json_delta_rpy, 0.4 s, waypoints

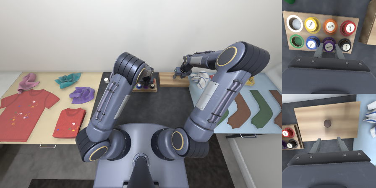R 560 -316 928, 21 0 -98, -1 -100 0, 53. L 530 -44 864, 21 0 -98, -1 -100 0, 37. Base. Head 0 60. Camera 40 -2 1552, 50 0 -87, 0 -100 0

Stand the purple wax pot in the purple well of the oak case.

{"left": {"position": {"x": 0.3, "y": 0.2, "z": -11.3}, "rotation": {"roll": -0.1, "pitch": -0.1, "yaw": 0.0}, "grip": 0.30}, "base": {"forward": -0.1, "left": -0.1, "turn_left": 0.0}}
